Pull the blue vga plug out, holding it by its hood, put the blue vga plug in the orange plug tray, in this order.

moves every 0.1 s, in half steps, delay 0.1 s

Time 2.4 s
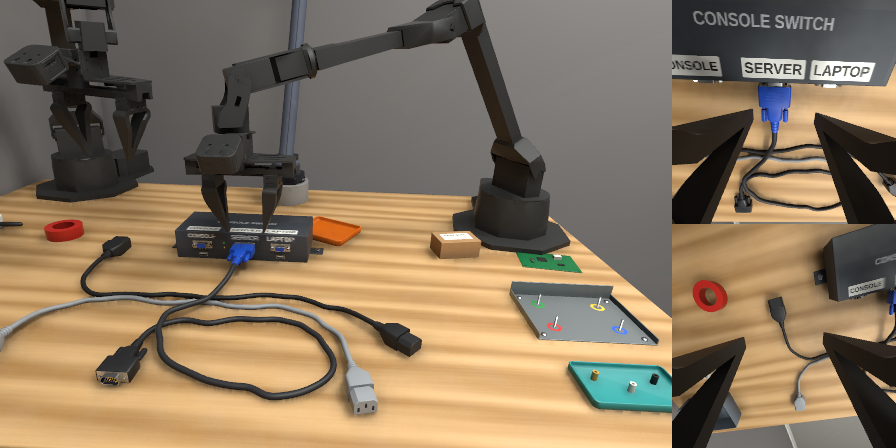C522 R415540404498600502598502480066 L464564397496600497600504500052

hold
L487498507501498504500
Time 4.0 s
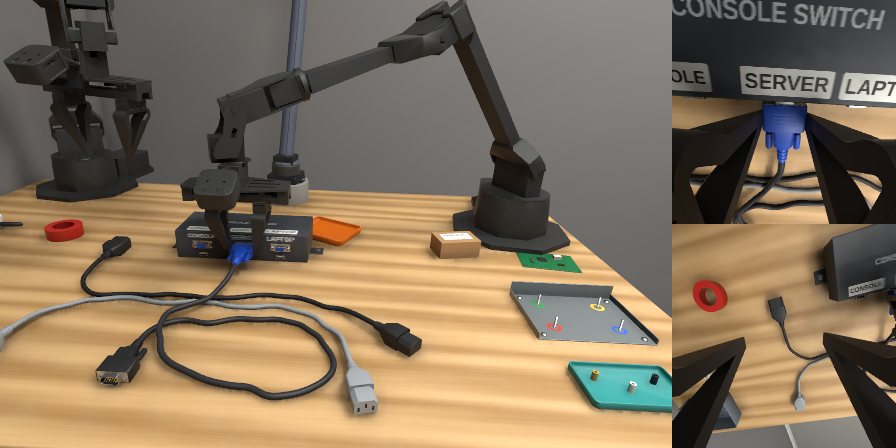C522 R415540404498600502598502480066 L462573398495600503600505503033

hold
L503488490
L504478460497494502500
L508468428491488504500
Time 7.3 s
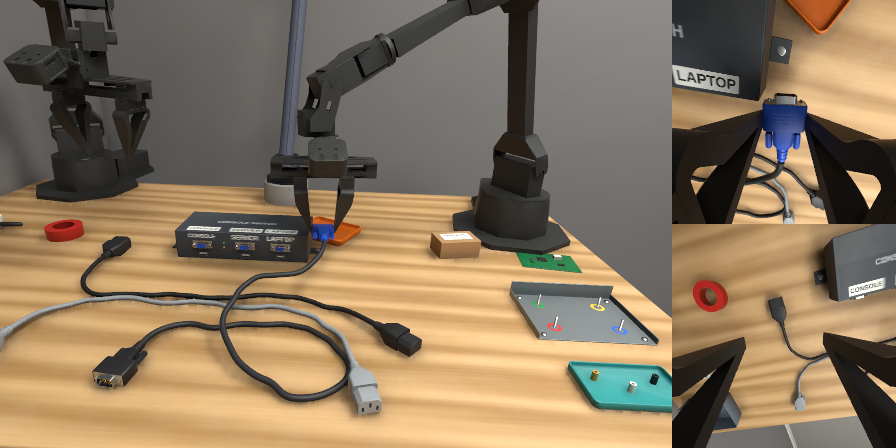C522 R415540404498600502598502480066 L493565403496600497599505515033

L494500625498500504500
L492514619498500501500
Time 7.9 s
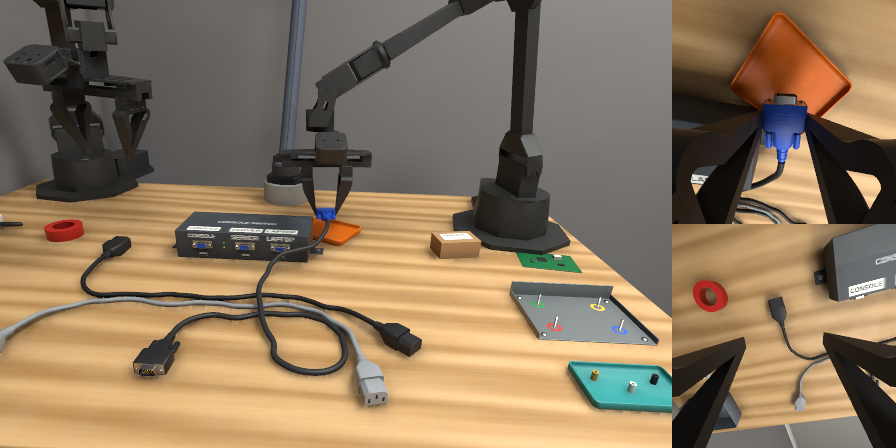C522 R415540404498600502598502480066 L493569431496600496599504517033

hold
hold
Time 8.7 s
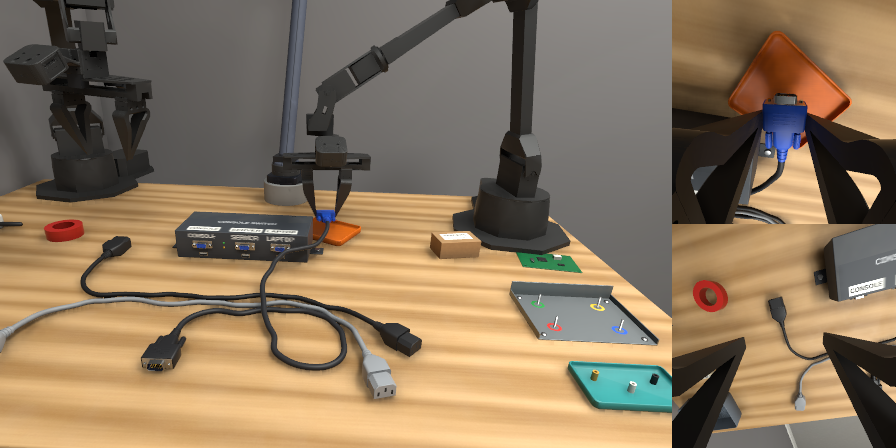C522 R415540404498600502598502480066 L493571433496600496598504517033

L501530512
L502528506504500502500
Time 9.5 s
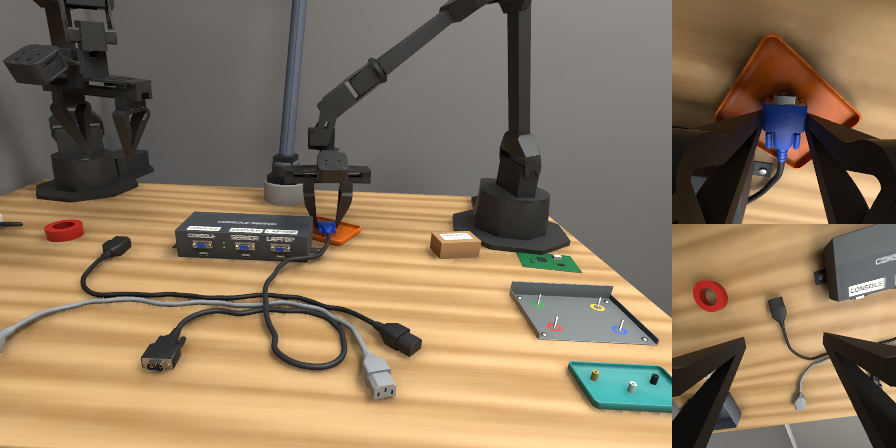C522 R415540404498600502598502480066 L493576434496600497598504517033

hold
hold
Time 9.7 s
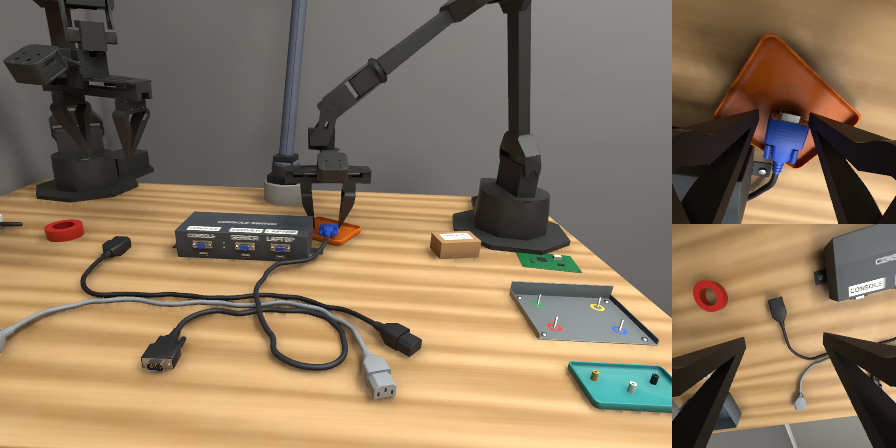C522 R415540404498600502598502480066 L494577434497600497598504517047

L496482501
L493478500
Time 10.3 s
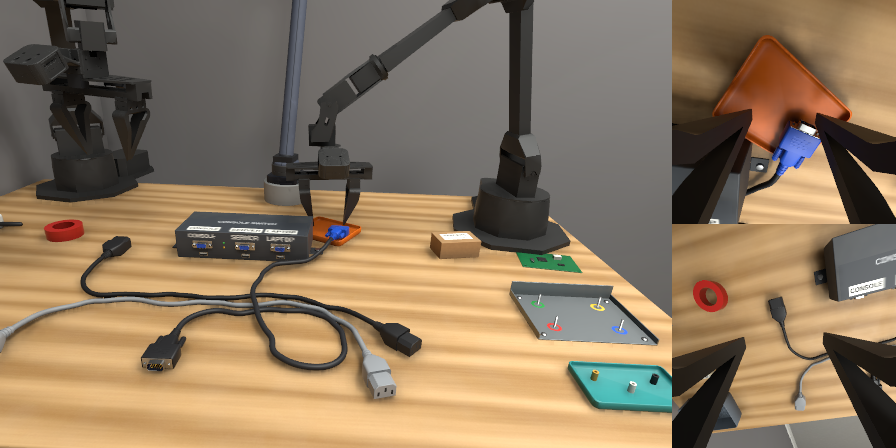C522 R415540404498600502598502480066 L494574434497600498598503517054

L483382500
L486378500
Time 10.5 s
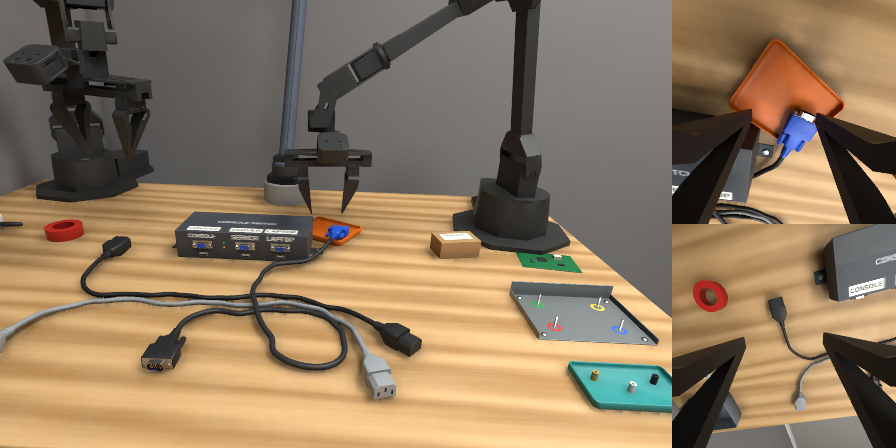C522 R415540404498600502598502480066 L493567434496600497598504518054

L488384501
L490398503
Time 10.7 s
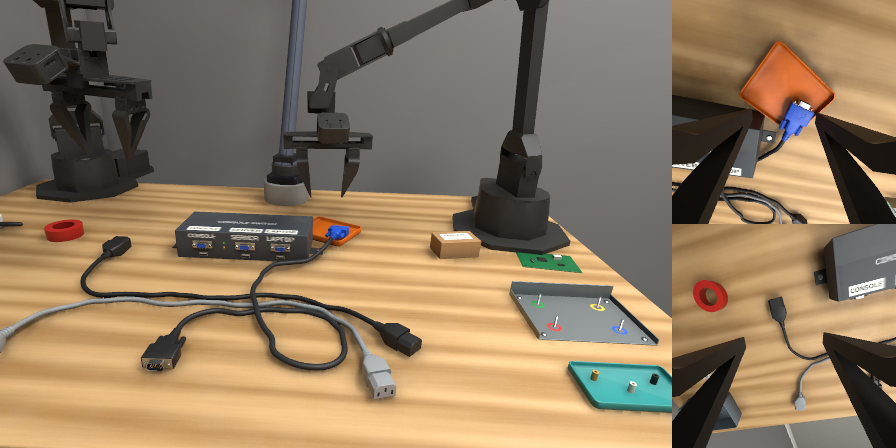C522 R415540404498600502598502480066 L493559434496600497598504518054

L490422503
hold
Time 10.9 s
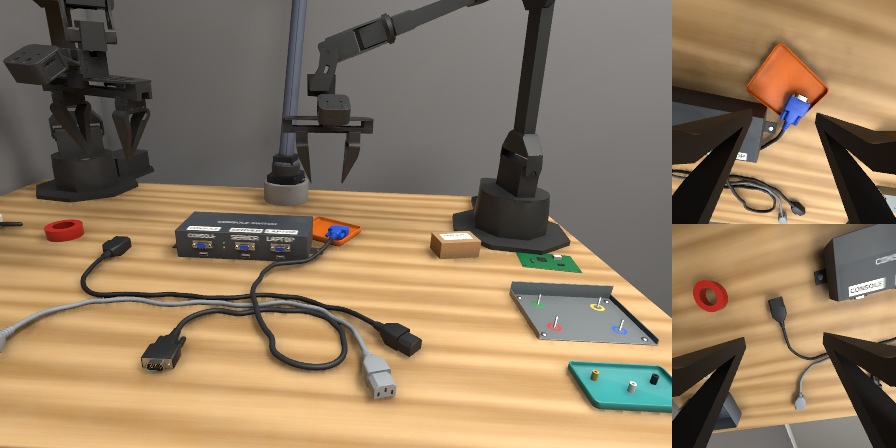C522 R415540404498600502598502480066 L493553434496600497598504518054

hold
hold
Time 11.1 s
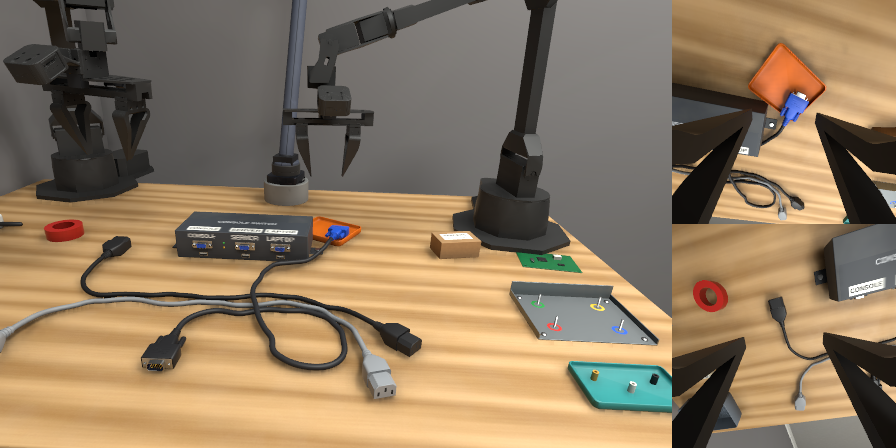C522 R415540404498600502598502480066 L493551434496600497598504518054

hold
hold
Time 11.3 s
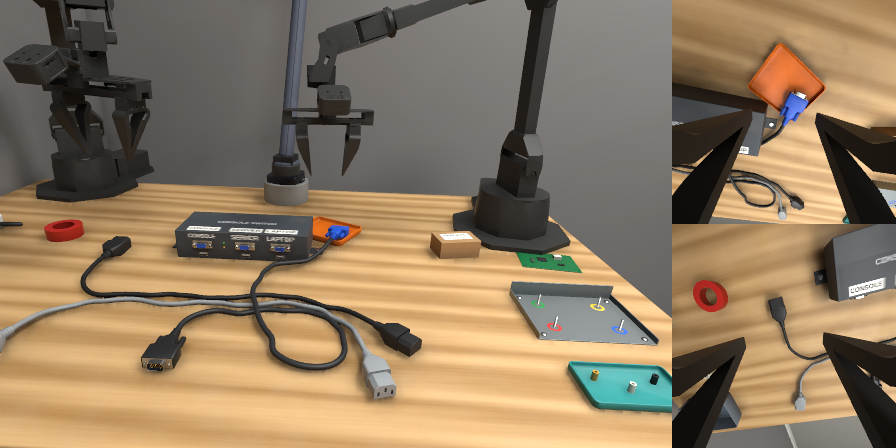C522 R415540404498600502598502480066 L493551434496600497598504518054

hold
hold
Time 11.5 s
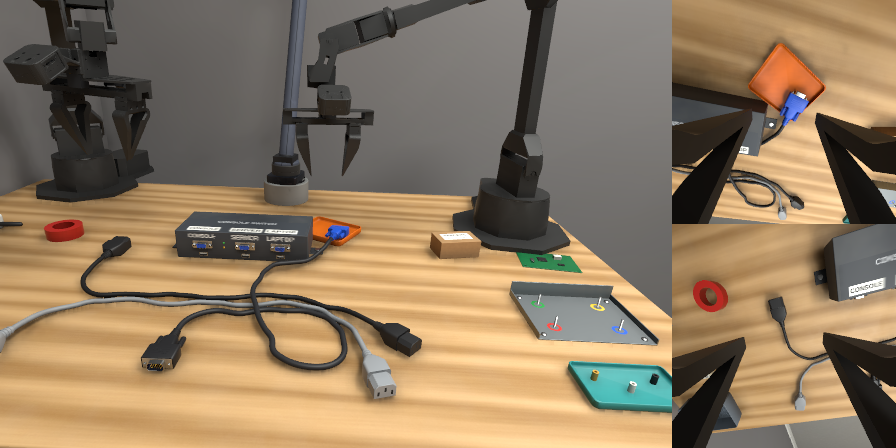C522 R415540404498600502598502480066 L493551434496600497598504518054

hold
hold
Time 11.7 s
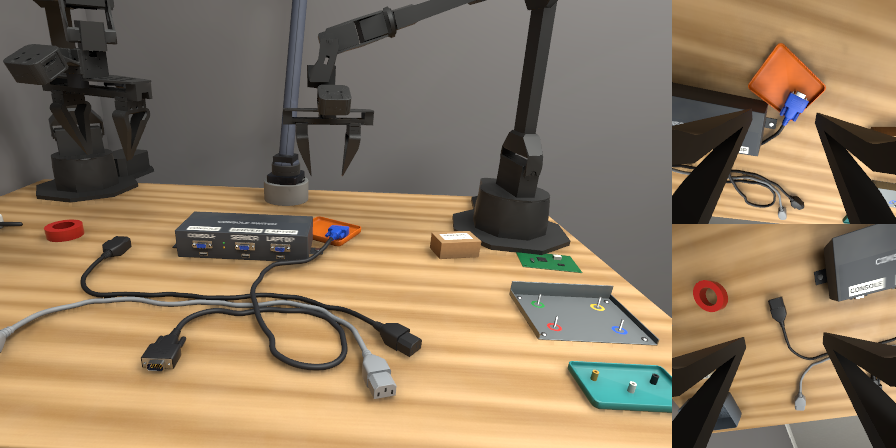C522 R415540404498600502598502480066 L493551434496600497598504518054

hold
hold
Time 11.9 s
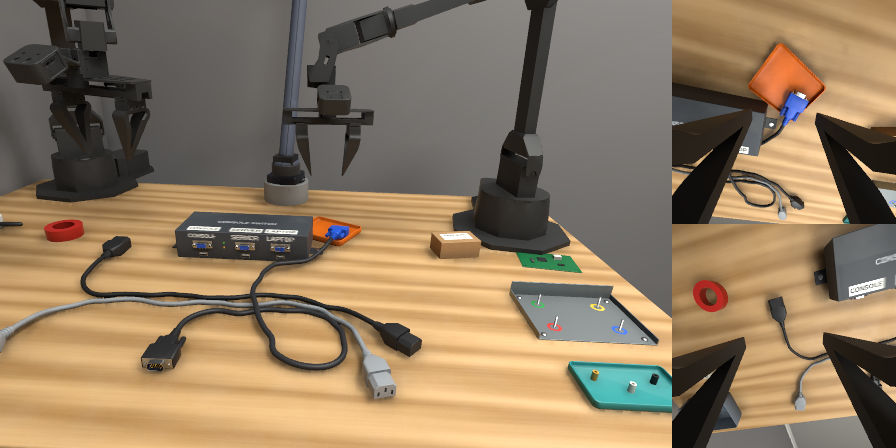C522 R415540404498600502598502480066 L493551434496600497598504518054

done
